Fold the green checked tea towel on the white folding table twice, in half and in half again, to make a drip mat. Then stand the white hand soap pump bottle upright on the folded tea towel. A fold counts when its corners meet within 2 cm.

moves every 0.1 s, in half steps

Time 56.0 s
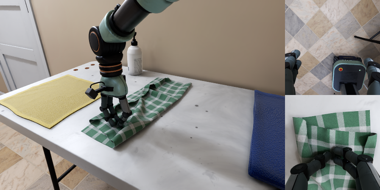C528 R475578360504600493420507559003t500489645i512510646m488509645e511474311 L289577382500600500597500526126t500575645i512426647m488426647e309525305

hold
R502492498e500498496 L500492498e500492502
R502478498e500484496 L500476498e500476502
R502460498t500497501i500503501m500504501e500458504 L500460498e500464502
R500446498t500496500e503422528 L500448498e500456502
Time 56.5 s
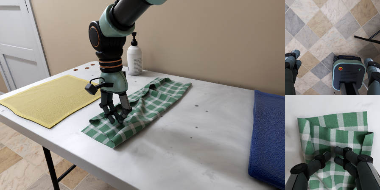C528 R475573360504600492420508559005t500488645i512511646m488511646e511468312 L289573382500600500597500526126t500575645i512426647m488426647e309521305

R500446496i500503500e500410538 L498450498e500458502
R500454498t500498500m500502500e500438518 L498456498e498458502
R500458498e500458502 L498460498e500460502
R500458496e499468494 L500462498e500460502
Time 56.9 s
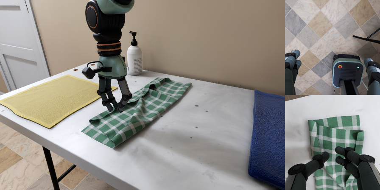C528 R475563360504600492420508559012t500485645i512514646m488514647e511453317 L289562382500600500597500526126t500575645i512426647m488426647e309512305

R500466496e500508462 L500470496e500460500
Re497532452 L500484496e500472502
Le500488502
R500498498
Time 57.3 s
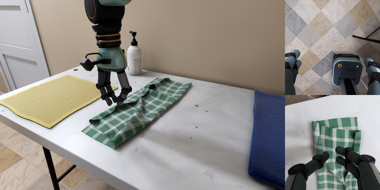C528 R475559360504600492420507559012t500485645i512514646m488514646e511456310 L289559382500600500597500526126t500575645i512426647m488426647e309506305

hold
hold
R505502487t500498500i500502500m500502500
R512510477500500498500t500496500i500504500m500504500
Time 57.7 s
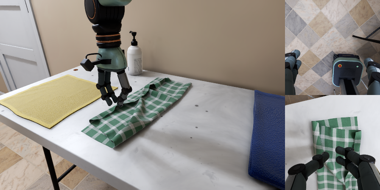C528 R476560359504600492420508559013t500485646i512514646m488514646e511454311 L289559382500600500597500526126t500575645i512426647m488426647e309506305

R515512474t500495500i500505500m500505500
R515514474500500498500
R516512476498500498500t500496500i500504500m500504500
R513512474t500496500i500504500m500504500
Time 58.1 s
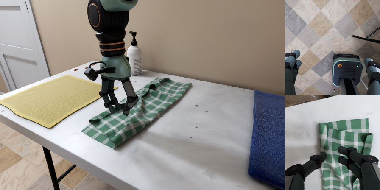C528 R479563354505599491420509559023t500479646i512519646m488519647e512451312 L289559382500600500597500526126t500575645i512426647m488426647e309506305

R513512474t500496500i500505500m500505500
R513514474500500498500t500496500
R514512476t500496500i500504500m500504500
R514510476i500503500m500503500
